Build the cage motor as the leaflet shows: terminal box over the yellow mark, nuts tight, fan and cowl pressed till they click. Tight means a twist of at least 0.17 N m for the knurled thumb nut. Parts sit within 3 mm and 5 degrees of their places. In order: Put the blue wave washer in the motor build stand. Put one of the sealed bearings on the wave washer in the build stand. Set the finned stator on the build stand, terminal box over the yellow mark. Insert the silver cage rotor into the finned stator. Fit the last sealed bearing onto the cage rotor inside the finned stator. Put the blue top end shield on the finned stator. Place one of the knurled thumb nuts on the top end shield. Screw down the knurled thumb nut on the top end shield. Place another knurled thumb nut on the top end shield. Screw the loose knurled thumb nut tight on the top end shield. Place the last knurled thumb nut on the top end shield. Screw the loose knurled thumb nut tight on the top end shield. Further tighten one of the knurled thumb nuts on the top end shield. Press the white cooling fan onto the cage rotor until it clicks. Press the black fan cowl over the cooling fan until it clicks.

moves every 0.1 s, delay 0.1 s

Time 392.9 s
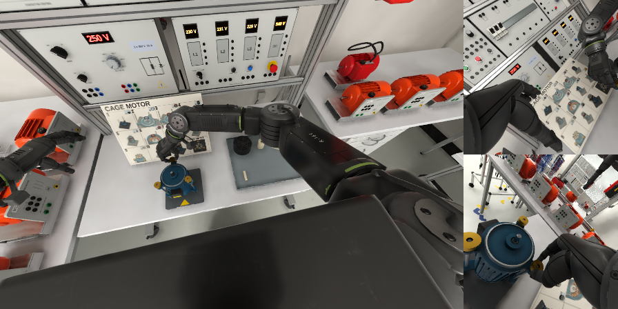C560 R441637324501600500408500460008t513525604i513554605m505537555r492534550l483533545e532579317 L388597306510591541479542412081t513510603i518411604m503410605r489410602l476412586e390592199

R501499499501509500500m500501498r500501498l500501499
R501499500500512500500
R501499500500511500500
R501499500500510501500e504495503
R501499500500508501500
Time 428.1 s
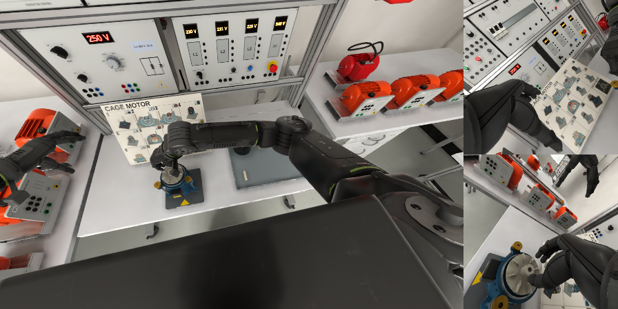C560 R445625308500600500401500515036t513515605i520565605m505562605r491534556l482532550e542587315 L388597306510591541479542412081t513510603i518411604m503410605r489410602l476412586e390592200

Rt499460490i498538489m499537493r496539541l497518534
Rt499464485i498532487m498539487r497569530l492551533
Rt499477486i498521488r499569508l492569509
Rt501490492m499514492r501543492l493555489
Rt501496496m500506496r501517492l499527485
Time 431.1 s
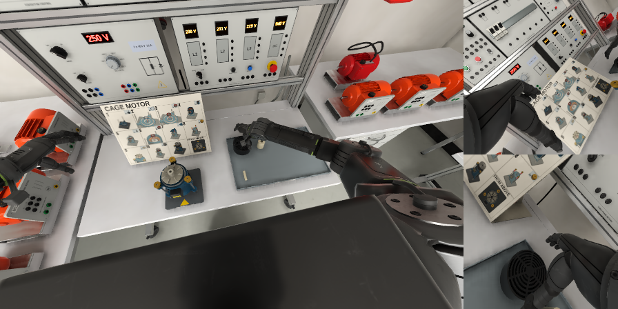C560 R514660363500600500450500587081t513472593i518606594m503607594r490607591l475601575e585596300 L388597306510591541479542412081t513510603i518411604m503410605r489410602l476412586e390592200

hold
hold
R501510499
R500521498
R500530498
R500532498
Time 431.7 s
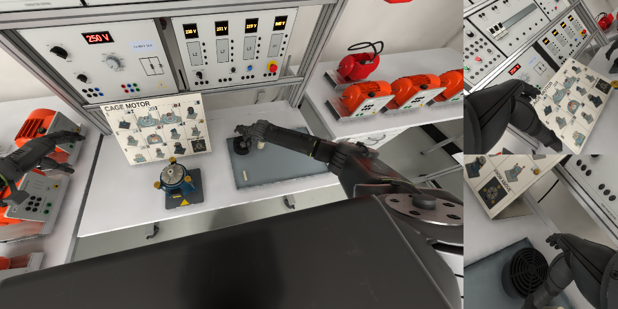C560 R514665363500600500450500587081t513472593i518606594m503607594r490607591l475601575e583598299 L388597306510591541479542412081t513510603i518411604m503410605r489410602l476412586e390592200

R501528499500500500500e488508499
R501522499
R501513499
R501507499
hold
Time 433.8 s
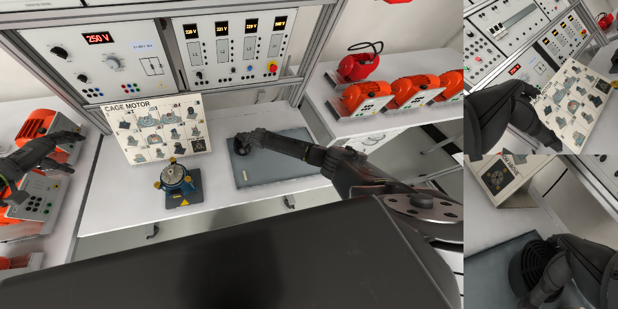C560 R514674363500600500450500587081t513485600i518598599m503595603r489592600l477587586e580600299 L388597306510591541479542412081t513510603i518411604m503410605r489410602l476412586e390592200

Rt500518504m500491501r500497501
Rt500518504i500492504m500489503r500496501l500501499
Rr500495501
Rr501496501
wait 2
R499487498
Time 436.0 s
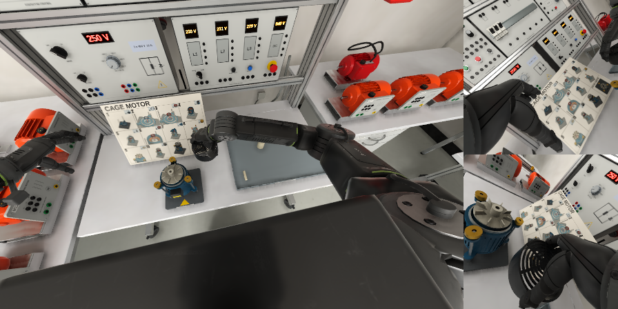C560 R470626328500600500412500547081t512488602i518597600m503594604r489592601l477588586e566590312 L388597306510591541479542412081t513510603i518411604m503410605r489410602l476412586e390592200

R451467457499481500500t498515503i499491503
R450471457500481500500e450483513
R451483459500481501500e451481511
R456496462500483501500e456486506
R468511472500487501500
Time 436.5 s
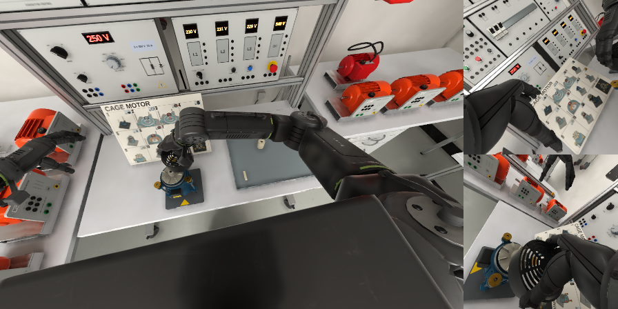C560 R450617312501600500402501522081t512488602i518596600m503594604r489592601l477588586e547584317 L388598306510591541480542412081t513510603i518411604m503410605r489410602l476412586e390592200

R481520482
R492518491500496501500
R498511496
hold
R501501499500500500500
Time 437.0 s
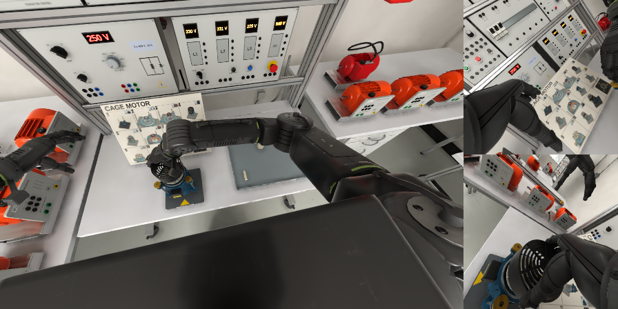C560 R445622307500600500401500515081t512488602i518596600m503594604r489592601l477588586e542586316 L388597306510591541479542412081t513510603i518411604m503410605r489410602l476412586e390592200

R501500499
Rt499515503i498492503
R501504499
R499514499500500501500
R499522499500500502500
R499525499
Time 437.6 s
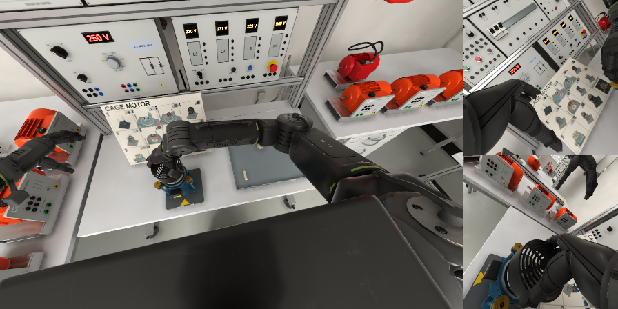C560 R445625307500600500401500515081t513488602i517596600m503594604r489591601l477588586e542588315 L388597306510591541479542412081t513510603i518411604m503410605r489410602l476412586e390592200

R500520499
R501512499
Rt497514503r502492502
hold
hold
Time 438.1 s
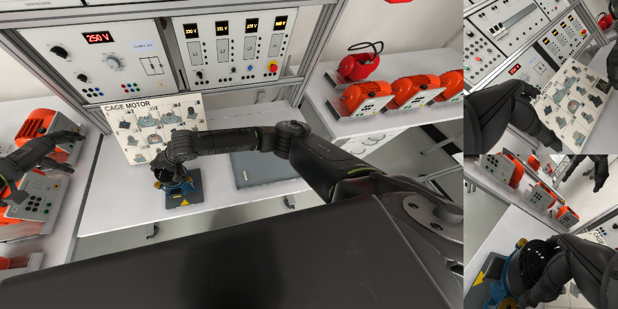C560 R444631307499600500401499515081t513488602i517596600m503594604r489591601l477588586e543590313 L388597306510591541479542412081t513510603i518411604m503410605r489410602l476412586e390592200

hold
R501500499501500500500
R501502499
R500504499
R500506500501500500500t496515503i500493503
R501507500
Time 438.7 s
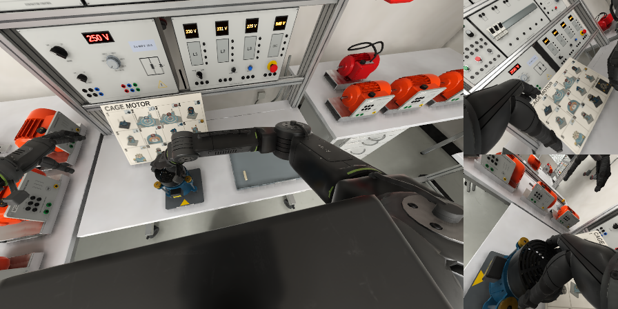C560 R444632307499600500401499515081t513487602i517596600m503594604r489591602l477588586e542591313 L388597306510591541479542412081t513510603i518411604m503410605r489410602l476412586e390592200

R501507500
R501499500
hold
hold
hold
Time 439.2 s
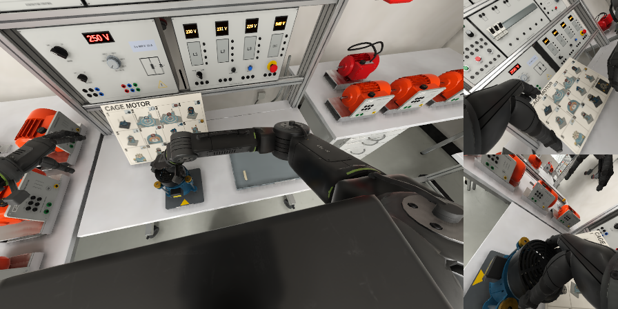C560 R444632307500600501401499515081t512487602i518596600m504594604r490591602l477588586e542591313 L388597307510591541479542412081t513510603i518411604m503410605r489410602l476412586e390592200

hold
hold
R502496499
R502492499
R502486499
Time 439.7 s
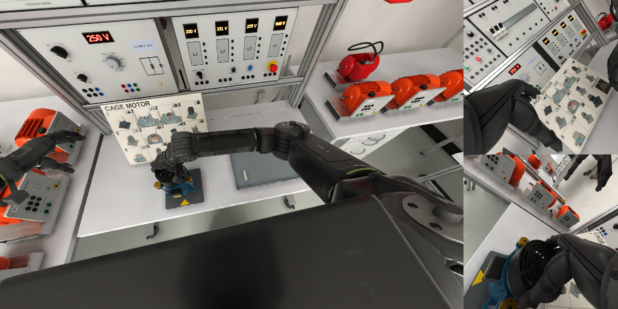C560 R444632307499600501401499515081t512487602i518596600m504594604r490591602l477588586e542591313 L388597306510591541479542412081t513510603i518411604m503410605r489410602l476412586e390592200

R501483499
R501482499
R501482499
R501484499
R501487499
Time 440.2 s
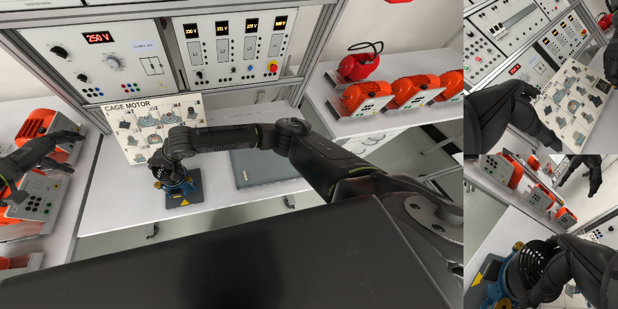C560 R444625307499600501401499515081t512487602i518596600m504594604r490591602l477588586e542588315 L388597306510591541479542412081t513510603i518411604m503410605r489410602l476412586e390592200

R501491499
Rt498514502i498493502r501492502
hold
hold
hold
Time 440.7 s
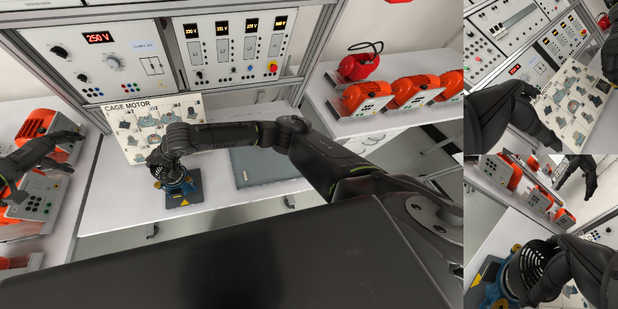C560 R444623307499600501401499515081t513489602i517596599m503594604r489591602l477588586e542587315 L388597306510591541479542412081t513510603i518411604m503410605r489410602l476412586e390592200

R501508500501500499500t496512502r501490503
R501517500
R501523500501500499500
R502521499
R502514500
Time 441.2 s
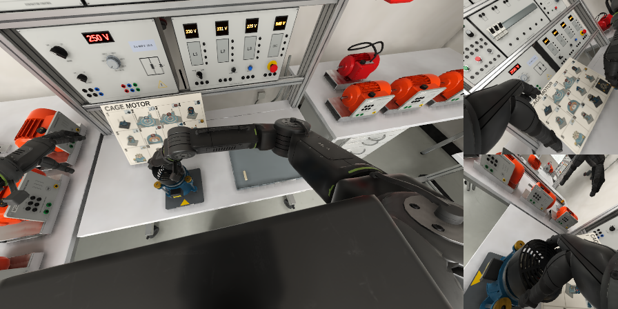C560 R444629307500600502401500515081t513488602i517596599m503594604r489591602l477588586e542590314 L388597306510591541479542412081t513510603i518411604m503410605r489410602l476412586e390592200

R502507499t495513502i500493503r502490502
hold
hold
hold
hold
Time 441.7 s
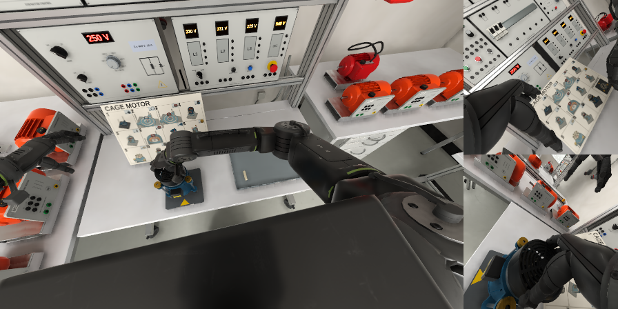C560 R444631307500600502401500515081t513488602i517596600m503594604r489590602l477588586e542590313 L388597306510591541479542412081t513510603i518411604m503410605r489410602l476412586e390592200

R501500499t494513502
R501502499
R500504499
R501506499
R501506499
R501507499501500501500
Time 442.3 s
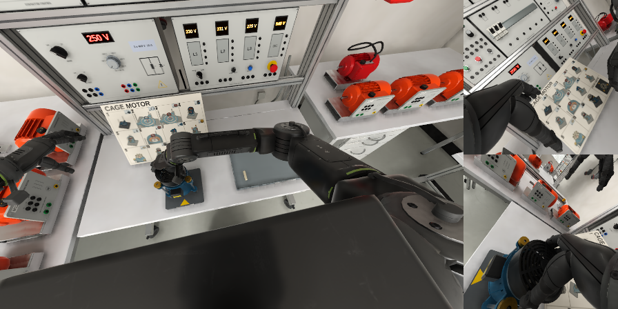C560 R444633307500600502401500515081t511487601i517595600m504594604r489591602l477588586e542591313 L388597306510591541479542412081t513510603i518411604m503410605r489410602l476412586e390592200

R501499499500500500500t497513502i500494502
hold
R502499500500500501500
Rt499513503
hold
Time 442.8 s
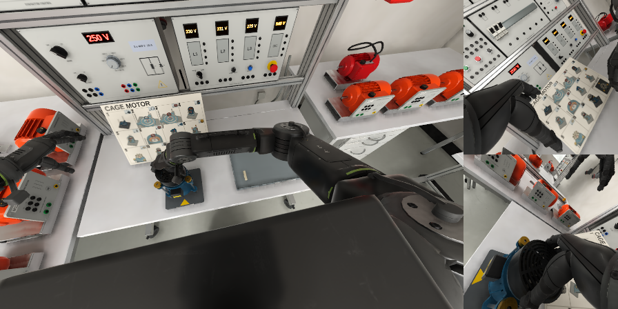C560 R444632307500600502401500515081t511487601i518595600m504594604r489590602l477588586e542591313 L388597306510591541479542412081t513510603i518411604m503410605r489410602l476412586e390592200

R501499499
hold
R501496500i499495502r501492502
R501492500
R501487499
R501483499
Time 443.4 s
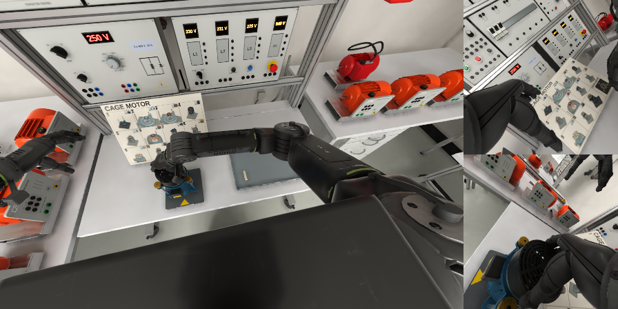C560 R444631307500600502401499515081t512487601i517595600m504593604r489590602l477588586e542591313 L388597306510591541479542412081t513510603i518411604m503410605r489410602l476412586e390592200

R501482499t498513502m500489501r501490503
R501482499
R502484499
R501486499
R501490499
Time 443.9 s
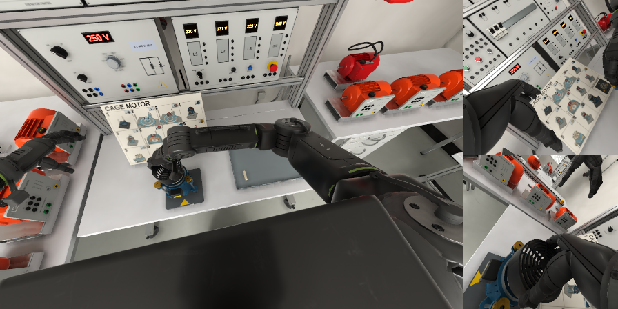C560 R444625307499600502401499515081t514488602i517595600m503594604r489590602l477588586e541588315 L388597306510591541479542412081t513510603i518411604m503410605r489410602l476412586e390592200

hold
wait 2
Rt495513502r502490502
hold
R502502499501500500500
R501511499502500500500
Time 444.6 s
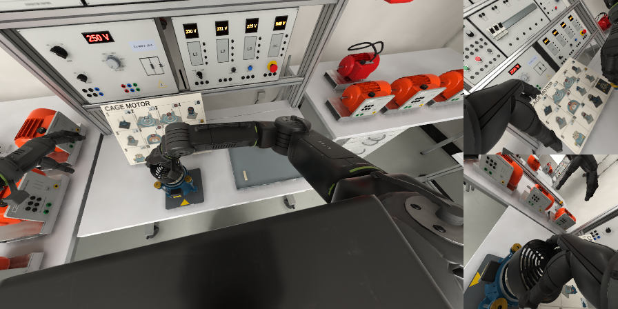C560 R444623307499600502401499515081t513488601i517595600m503593604r489590602l477588586e541588315 L388597306510591541479542412081t513510603i518411604m503410605r489410602l476412586e390592200

R501519499503500500500
R501522499
R501519499
hold
R502506500
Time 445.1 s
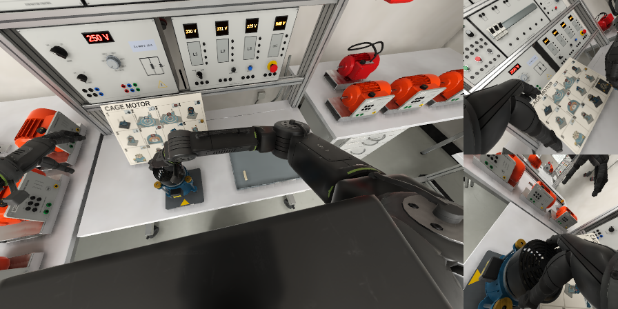C560 R444630307500600505401499515081t513488601i517595600m503593604r489590602l477588586e541591313 L388597306510591541479542412081t513510603i518411604m503410605r489410602l476412586e390592200

hold
hold
R501499499t494513502i500495502m500489502
hold
R501500499
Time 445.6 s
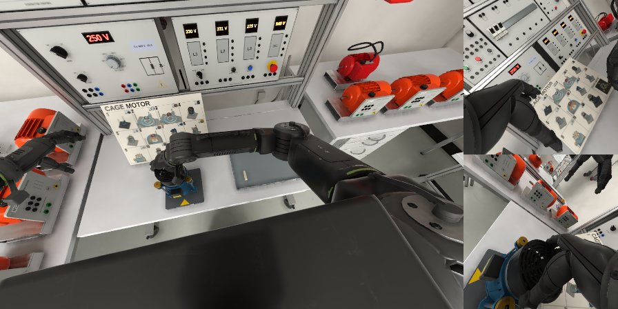C560 R444631307500600505401499515081t512488601i517595600m503593604r489590602l477588586e542591313 L388597306510591541479542412081t513510603i518411604m503410605r489410602l476412586e390592200

R500503499499500501500
R500505499
R501506499
R501506499
R502507499
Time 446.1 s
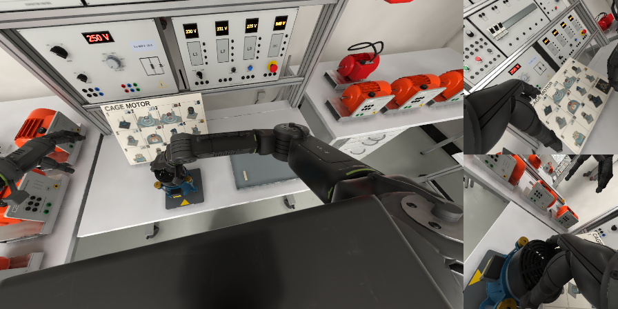C560 R444632307499600504401498515081t511488601i517595600m503593604r489590602l477588586e542592312 L388597306510591541479542412081t513510603i518411604m503410605r489410602l476412586e390592200

R501499499
hold
Rt498513503
R502499500
hold
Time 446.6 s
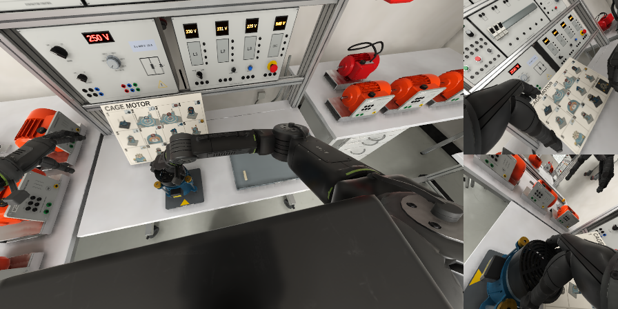C560 R444632307499600504401499515081t511487601i517595600m503593604r489590602l477588586e542592312 L388597306510591541479542412081t513510603i518411604m503410605r489410602l476412586e390592200

hold
R501496499
R501492499t498513503
R501486499
R501483499
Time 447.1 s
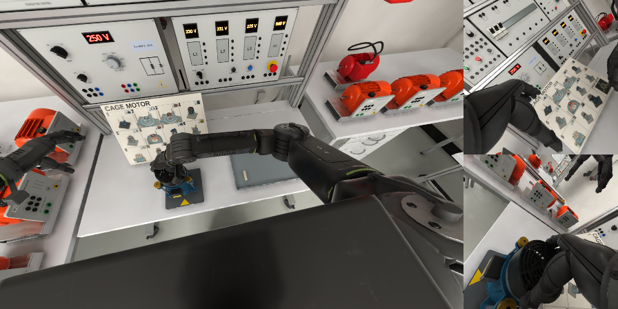C560 R444631307499600504401499515081t512487601i517595600m503593604r489590602l477588586e542591313 L388597306510591541479542412081t513510603i518411604m503410605r489410602l476412586e390592200

R501482499
R501483499
R501485499
R501487499
hold
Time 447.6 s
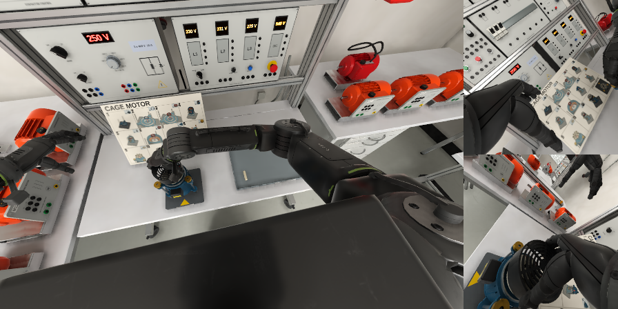C560 R444625307499600504401498515081t512487601i517595600m503593604r489590602l477588586e541589314 L388597306510591541479542412081t513510603i518411604m503410605r489410602l476412586e390592200

hold
R502497499
hold
hold
R501499500
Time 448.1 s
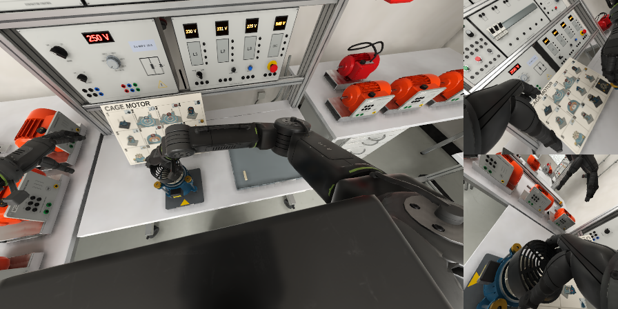C560 R444623307499600504401498515081t512487601i517595600m503593604r489590602l477588586e541588314 L388597306510591541479542412081t513510603i518411604m503410605r489410602l476412586e390592200

R502503500499500499500t498513503
R503511499498500498500
R503517498497500497500
R503519498
R502515499
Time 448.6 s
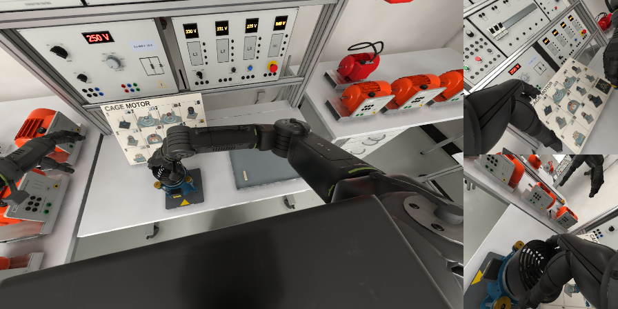C560 R444628307501600501401501515081t513486602i517595600m503593604r489590602l477588586e541590313 L388597306510591541479542412081t513510603i518411604m503410605r489410602l476412586e390592200

hold
hold
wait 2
R501500499
R501502499
R501504499
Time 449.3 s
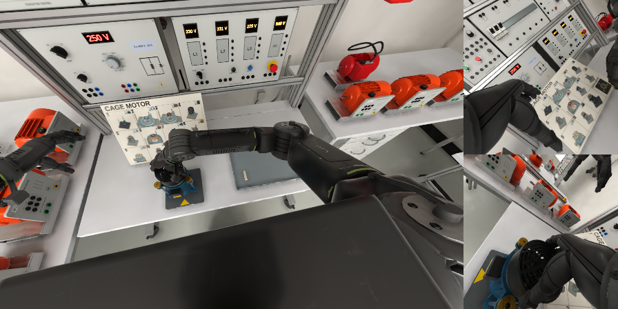C560 R444630307502600501401502515081t513486602i517595600m503593604r489590602l477588586e541591313 L388597306510591541479542412081t513510603i518411604m503410605r489410602l476412586e390592200

R502505499
R502506499501500500500
R502506499
R501507499
R501507499
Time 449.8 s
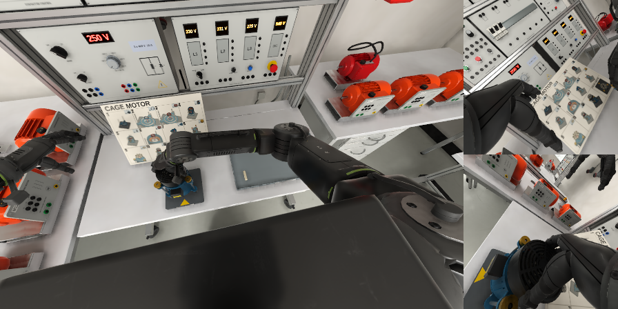C560 R445633307502600502401502515081t513486602i517595600m503593604r489590602l477588586e542592312 L388597306510591541479542412081t513510603i518411604m503410605r489410602l476412586e390592200

R501506499
R501505499
R501499499
hold
hold
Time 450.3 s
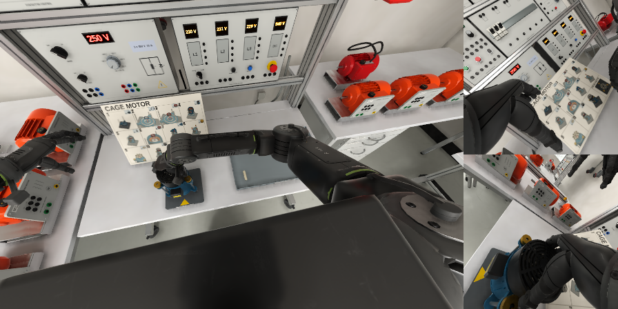C560 R444634307502600502401501515081t513487602i517595600m503593604r489590602l477588586e541592312 L388597306510591541479542412081t513510603i518411604m503410605r489410602l476412586e390592200

hold
Rt496514503i500496502r502491502
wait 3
R501498499
hold
R501497500
hold
hold
R501499499
hold
hold
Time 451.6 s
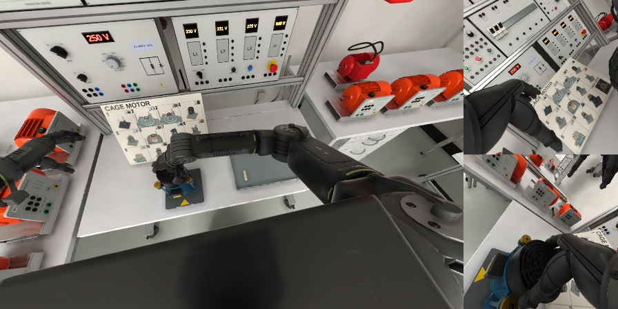C560 R445634307502600502401501515081t513487602i517596600m503594604r489590602l477588586e542592312 L388597306510591541479542412081t513510603i518411604m503410605r489410602l476412586e390592200

hold
Rt498512502i499496501
Rt498506502i500498501m500495501r501496501
Rt500499500i500501500m500501500r500501500
Rt500498499i500501499m500501499r500501499l500501499
Rt500499499i500501499m500502499r500502499l500502499
Rt499499499i500502498m500502498r500502499l500503498
Rt499497498i500504497m500504497r500504498l500505496
Rt500491494i500508495m500509494r500510493l499512490
Rt500492495i500506496m500507494r500510493
Rt498495496i500503498m500505496
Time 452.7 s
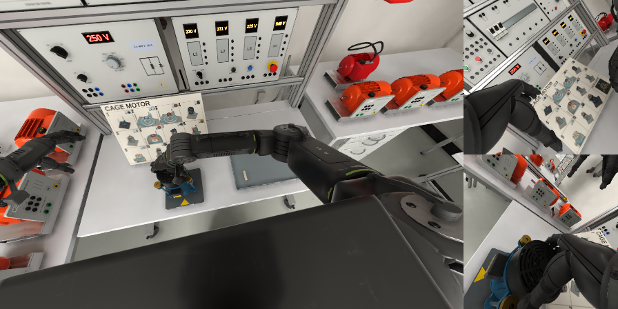C560 R444633307502600502401502515081t513478597i518603595m503601599r489598597l477595581e541592312 L388597306510591541479542412081t513510603i518411604m503410605r489410602l476412586e390592200

Rt500499499i500499501m500501499
hold
hold
hold
R502486499
R502471499500500501500
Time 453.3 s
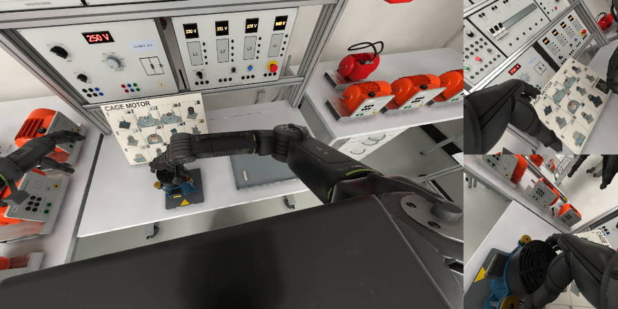C560 R445633307502600502401502515081t513475595i518603595m503604597r489604594l476600576e541592312 L388597306510591541479542412081t513510603i518411604m503410605r489410602l476412586e390592200

R505456495500500504500
R509448490501500507500
R515448482502500512500
R519452475503500516500
R522460472503500519500
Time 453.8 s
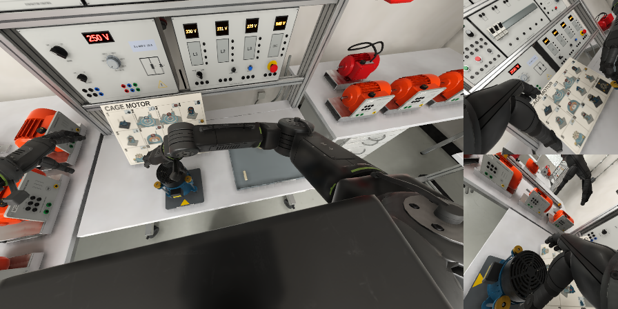C560 R447616304493600503401493515081t513475595i518603595m503604597r489604594l476600576e547589315 L388597306510591541479542412081t513510603i518411604m503410605r489410602l476412586e390592200

R523467471503500520500
R521479474502499518500
R517489477502499515500
R511496485501499510500
hold
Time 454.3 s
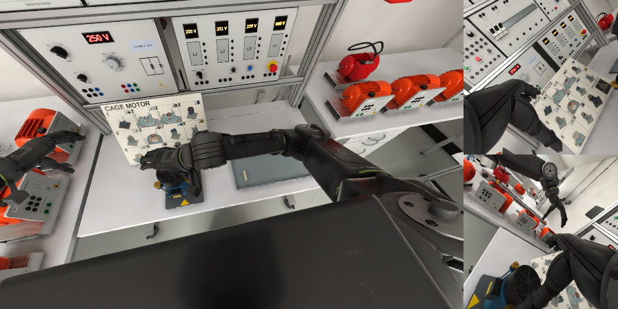C560 R454606294469595507406468514081t513475595i518603595m503604597r489604594l476600576e558595311 L388597306510591541479542412081t513510603i518411604m503410605r489410602l476412586e390592200

hold
hold
hold
hold
hold
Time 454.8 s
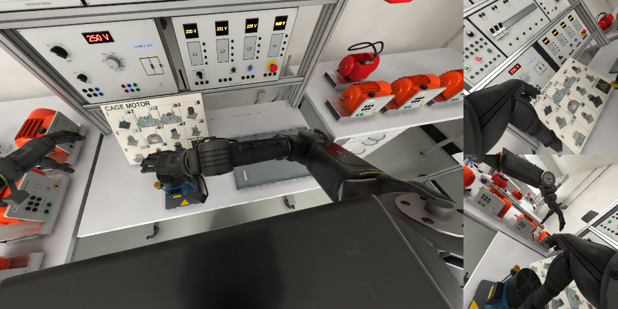C560 R454605293466594507407466514081t513475595i518603595m503604597r489604594l476600576e559595310 L388597306510591541479542412081t513510603i518411604m503410605r489410602l476412586e390592200

hold
hold
hold
hold
hold
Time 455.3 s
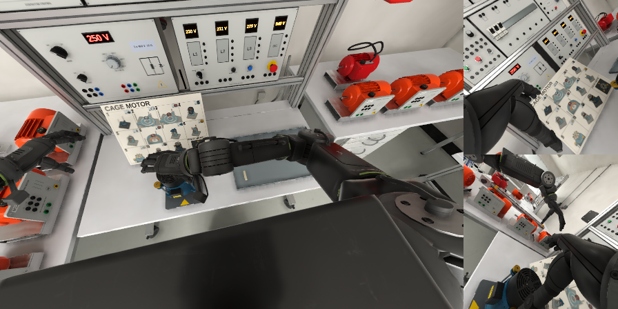C560 R454605293466594507407466514081t513475595i518603595m503604597r489604594l476600576e559595310 L388597306510591541479542412081t513510603i518411604m503410605r489410602l476412586e390592200

done
